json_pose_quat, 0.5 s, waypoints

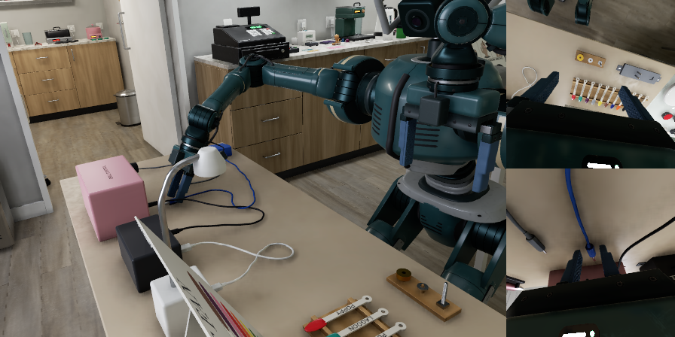R 546 -344 22, 50 4 -87, -8 100 0, 33. L 340 241 231, 0 0 -100, 0 100 0, 110. Base. Camera 859 565 484, -48 -79 -39, -84 54 -6
{"right": {"position": [0.546, -0.344, 0.022], "rotation": [0.259, -0.038, 0.965, 0.011], "gripper": 0.033}, "left": {"position": [0.340, 0.241, 0.231], "rotation": [0.000, 0.000, -1.000, 0.000], "gripper": 0.110}, "base": [0.000, 0.000, 0.000]}

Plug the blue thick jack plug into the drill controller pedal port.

{"right": {"position": [0.546, -0.344, 0.013], "rotation": [0.261, -0.038, 0.965, 0.010], "gripper": 0.000}}
